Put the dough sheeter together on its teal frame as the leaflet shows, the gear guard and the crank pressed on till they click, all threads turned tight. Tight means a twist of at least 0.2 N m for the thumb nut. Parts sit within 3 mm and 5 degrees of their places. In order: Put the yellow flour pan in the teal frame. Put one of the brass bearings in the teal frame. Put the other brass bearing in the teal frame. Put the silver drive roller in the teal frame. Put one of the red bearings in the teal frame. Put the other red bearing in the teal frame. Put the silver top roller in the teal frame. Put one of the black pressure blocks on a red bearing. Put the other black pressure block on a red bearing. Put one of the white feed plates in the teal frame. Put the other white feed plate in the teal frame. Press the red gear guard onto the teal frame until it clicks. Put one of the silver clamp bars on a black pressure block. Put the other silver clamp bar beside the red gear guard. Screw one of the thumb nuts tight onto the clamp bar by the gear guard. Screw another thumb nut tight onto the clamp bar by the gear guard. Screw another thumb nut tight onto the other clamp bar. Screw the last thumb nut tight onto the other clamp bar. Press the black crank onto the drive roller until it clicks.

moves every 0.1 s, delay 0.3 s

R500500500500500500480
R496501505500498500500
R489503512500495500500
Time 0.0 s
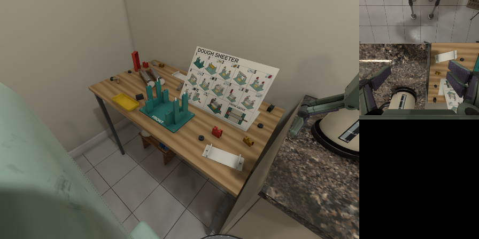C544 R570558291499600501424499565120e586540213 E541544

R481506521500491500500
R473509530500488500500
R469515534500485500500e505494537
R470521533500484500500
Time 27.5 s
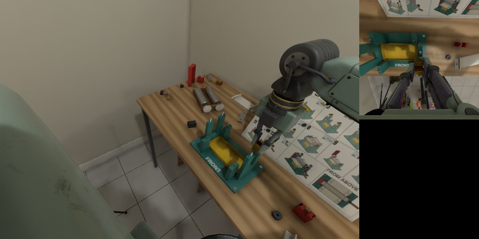C544 R559591319499600499556500417019e593544237 E541544

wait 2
R500502500
R500504500500500501500
R500508500
R500510500
R499507500
hold
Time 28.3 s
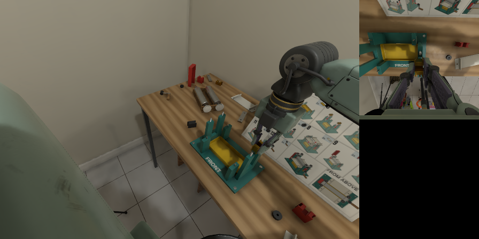C544 R559593319498600499556500417019e593545237 E541544

R500506500
hold
R500505500
R500501500
R500498499
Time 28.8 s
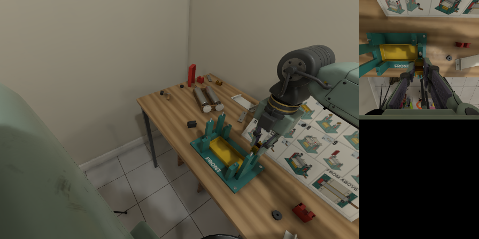C544 R559594319499600500556500417019e594545237 E541544

hold
R500499500
R500502500
R500505500
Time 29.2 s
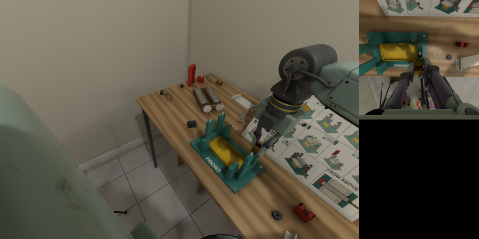C544 R559593319498600499556500417019e593545236 E541544

R500505500
R500506500
hold
hold
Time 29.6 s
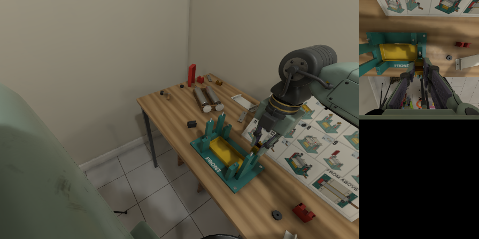C544 R559594319498600499556500417019e594546237 E541544

R500502501
R499498502
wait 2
R500502500
R500505500
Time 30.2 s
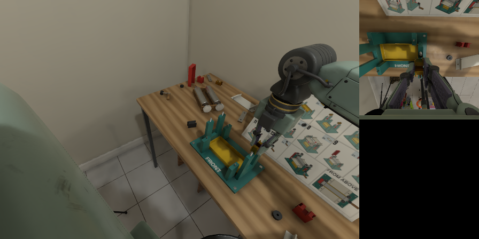C544 R558593319498600499556500417019e593545237 E541544

R500505500
R500506500
hold
hold
